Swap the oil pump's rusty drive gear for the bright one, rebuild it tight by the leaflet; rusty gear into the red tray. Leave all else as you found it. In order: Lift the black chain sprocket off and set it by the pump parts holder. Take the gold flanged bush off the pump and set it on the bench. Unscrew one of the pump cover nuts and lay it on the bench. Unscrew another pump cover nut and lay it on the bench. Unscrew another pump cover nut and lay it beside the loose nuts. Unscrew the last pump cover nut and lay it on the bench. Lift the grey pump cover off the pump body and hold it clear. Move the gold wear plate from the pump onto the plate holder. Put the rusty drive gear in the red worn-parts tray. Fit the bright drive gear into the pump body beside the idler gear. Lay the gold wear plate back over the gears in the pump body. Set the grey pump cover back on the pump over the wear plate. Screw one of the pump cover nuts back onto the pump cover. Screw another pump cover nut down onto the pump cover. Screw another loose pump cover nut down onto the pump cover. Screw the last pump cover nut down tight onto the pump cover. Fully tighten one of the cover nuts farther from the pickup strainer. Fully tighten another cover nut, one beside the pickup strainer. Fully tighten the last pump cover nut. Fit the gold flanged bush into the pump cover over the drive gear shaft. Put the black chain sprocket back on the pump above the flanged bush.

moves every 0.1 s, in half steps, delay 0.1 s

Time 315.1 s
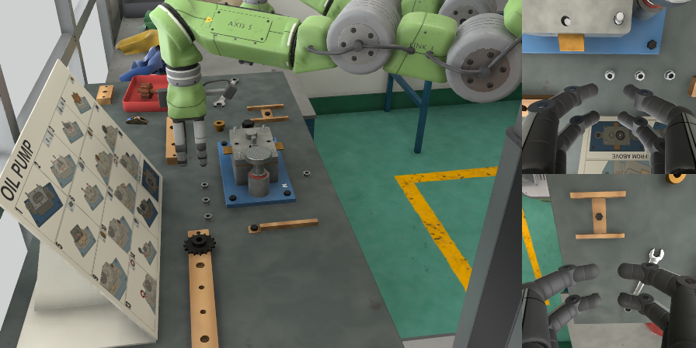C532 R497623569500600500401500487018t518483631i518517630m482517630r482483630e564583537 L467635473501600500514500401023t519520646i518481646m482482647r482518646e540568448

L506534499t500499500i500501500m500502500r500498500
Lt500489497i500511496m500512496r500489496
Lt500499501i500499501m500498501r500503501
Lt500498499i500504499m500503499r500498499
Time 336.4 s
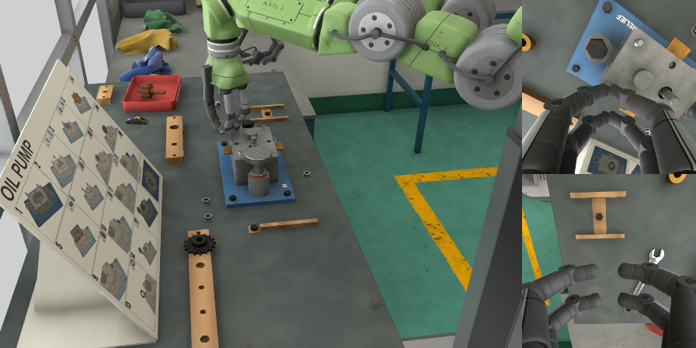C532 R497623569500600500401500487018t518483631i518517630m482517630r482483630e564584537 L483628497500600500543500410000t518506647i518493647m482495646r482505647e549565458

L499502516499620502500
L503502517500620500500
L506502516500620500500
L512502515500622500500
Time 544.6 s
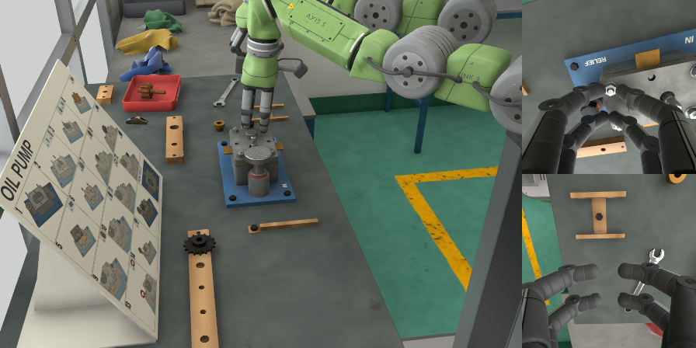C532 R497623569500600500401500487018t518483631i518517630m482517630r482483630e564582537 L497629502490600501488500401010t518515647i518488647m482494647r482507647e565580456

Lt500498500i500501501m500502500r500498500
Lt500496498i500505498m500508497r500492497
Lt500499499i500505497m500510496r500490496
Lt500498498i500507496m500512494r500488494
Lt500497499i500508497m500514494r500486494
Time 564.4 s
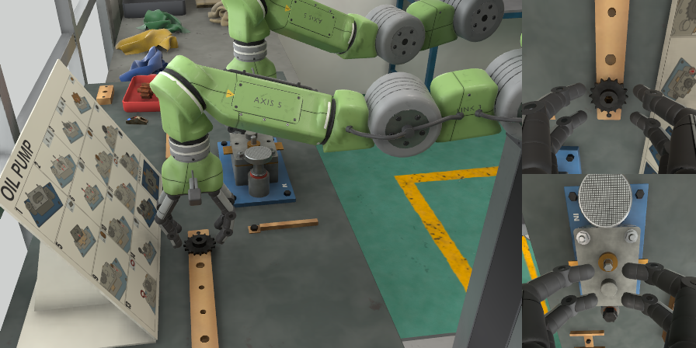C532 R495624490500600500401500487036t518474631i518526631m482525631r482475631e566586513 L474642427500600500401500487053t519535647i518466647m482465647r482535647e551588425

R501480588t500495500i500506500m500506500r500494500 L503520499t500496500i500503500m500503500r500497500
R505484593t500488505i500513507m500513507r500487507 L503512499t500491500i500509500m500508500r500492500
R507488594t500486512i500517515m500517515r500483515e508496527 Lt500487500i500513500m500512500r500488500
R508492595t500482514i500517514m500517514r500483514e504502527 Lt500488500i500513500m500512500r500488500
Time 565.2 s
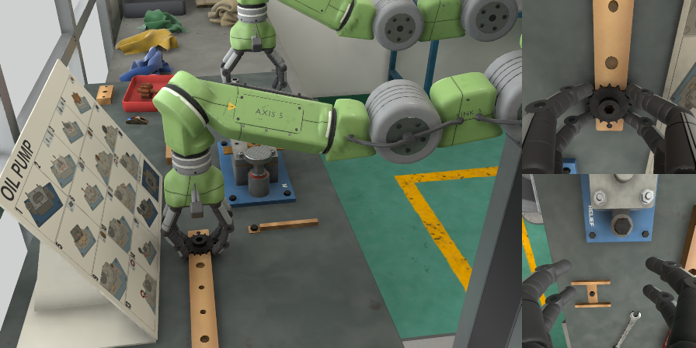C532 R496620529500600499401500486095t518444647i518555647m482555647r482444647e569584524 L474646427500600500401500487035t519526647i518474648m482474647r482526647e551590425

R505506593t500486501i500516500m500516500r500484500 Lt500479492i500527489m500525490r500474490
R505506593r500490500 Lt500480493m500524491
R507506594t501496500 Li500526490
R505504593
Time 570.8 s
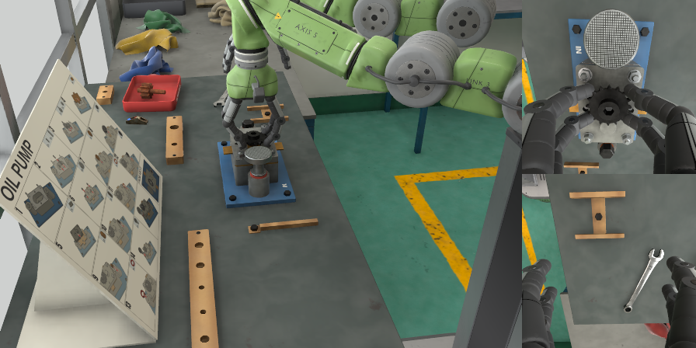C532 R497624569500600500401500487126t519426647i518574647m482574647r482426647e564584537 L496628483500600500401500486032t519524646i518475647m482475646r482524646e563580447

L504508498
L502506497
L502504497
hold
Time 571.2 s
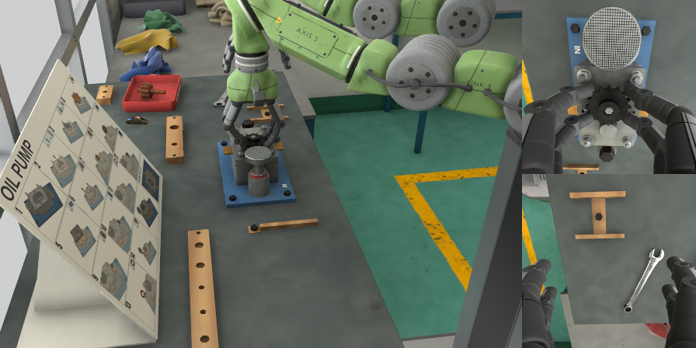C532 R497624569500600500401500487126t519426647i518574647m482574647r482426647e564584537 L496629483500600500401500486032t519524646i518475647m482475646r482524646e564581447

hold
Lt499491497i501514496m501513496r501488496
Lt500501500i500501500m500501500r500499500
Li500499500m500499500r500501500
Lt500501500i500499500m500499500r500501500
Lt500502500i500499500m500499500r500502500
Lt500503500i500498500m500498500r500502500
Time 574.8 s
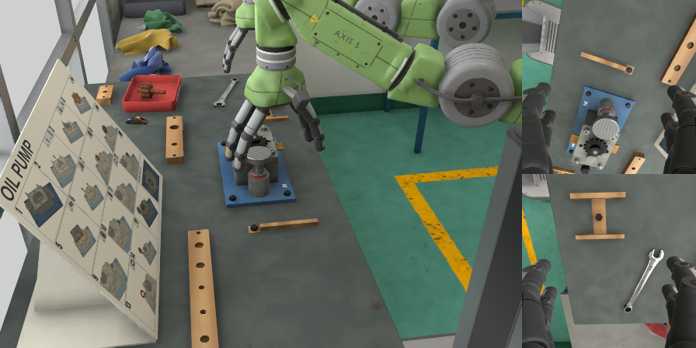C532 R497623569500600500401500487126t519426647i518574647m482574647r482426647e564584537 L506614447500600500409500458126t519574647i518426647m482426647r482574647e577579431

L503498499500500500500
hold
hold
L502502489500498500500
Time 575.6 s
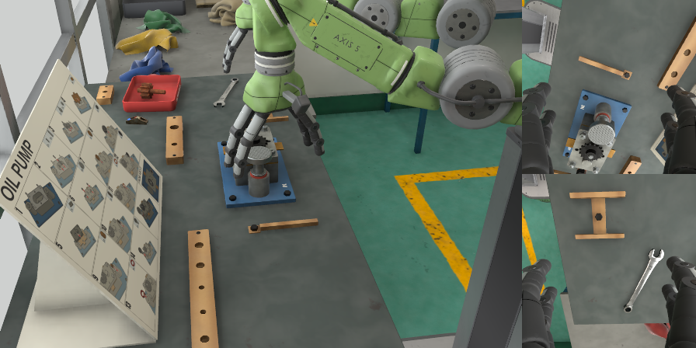C532 R497624569500600500401500487126t519426647i518574647m482574647r482426647e564584537 L506615443500600500411500455126t519574647i518426647m482426647r482574647e577580430

L494512423502486501500
L493514421500486500500
L494512426500486500500
L497510437499488502500
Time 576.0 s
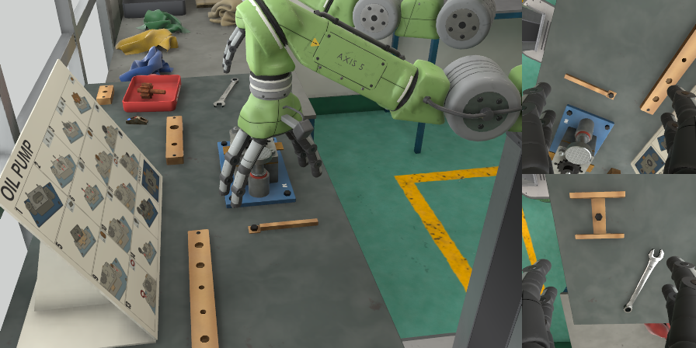C532 R497623569500600500401500487126t519426647i518574647m482574647r482426647e564584537 L504618426500600501416501446126t519574647i518426647m482426647r482574647e576582424

L496508452499490502500
L499504473
hold
hold
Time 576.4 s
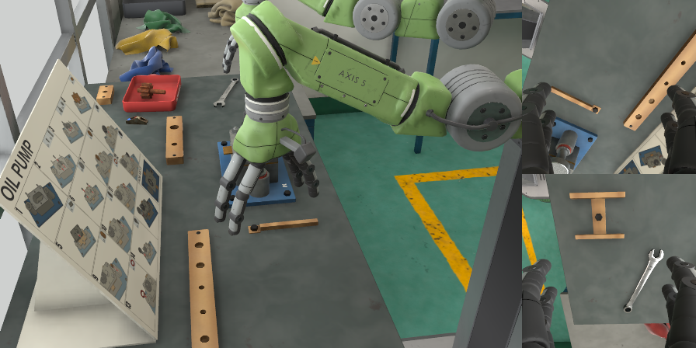C532 R497623569500600500401500487126t519426647i518574647m482574647r482426647e564584537 L503620418500600501419501441126t519574647i518426647m482426647r482574647e575583422

hold
L503500499
hold
hold
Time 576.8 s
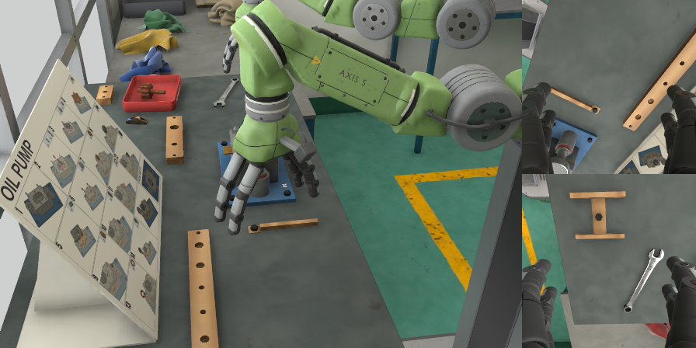C532 R497623569500600500401500487126t519426647i518574647m482574647r482426647e564584537 L503620418500600500419500441126t519574647i518426647m482426647r482574647e575584422

hold
hold
hold
hold
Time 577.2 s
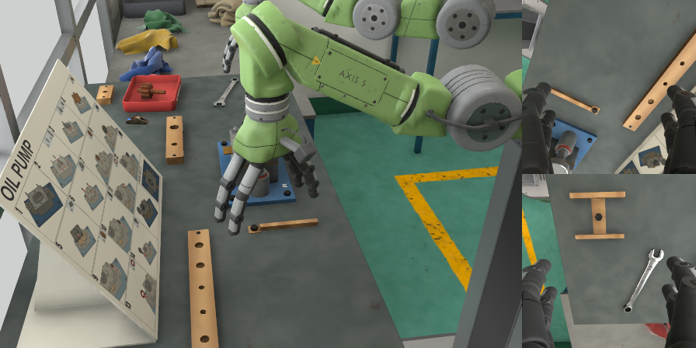C532 R497623569500600500401500487126t519426647i518574647m482574647r482426647e564584537 L503620418500600500419500441126t519574647i518426647m482426647r482574647e575584422

hold
hold
hold
hold
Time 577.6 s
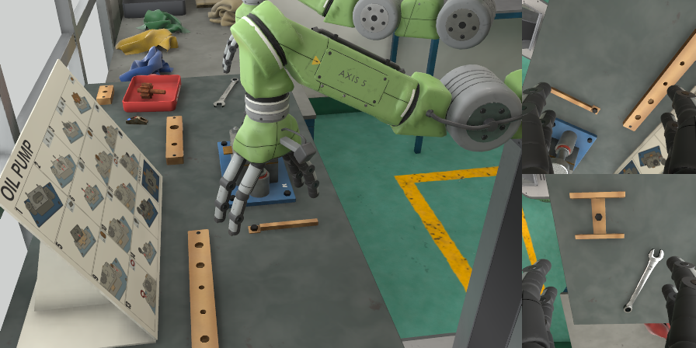C532 R497623569500600500401500487126t519426647i518574647m482574647r482426647e564584537 L503620418500600500419500441126t519574647i518426647m482426647r482574647e575584422

done
